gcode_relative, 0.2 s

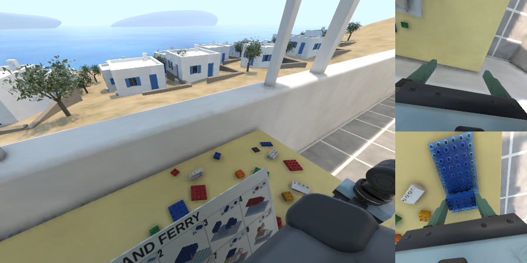R 148 -573 60, 1 -1 -100, -100 0 -1, 62. L 463 368 399, 1 0 -100, 0 100 0, 110. Base. Head -31 37. Camera 199 -45 576, 69 -41 -60, -51 -86 0

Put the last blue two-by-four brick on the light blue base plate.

T1 G91 G1 X-0.7 Y2.4 Z-7.9 A0.0 B0.1 C-0.5 S52.9
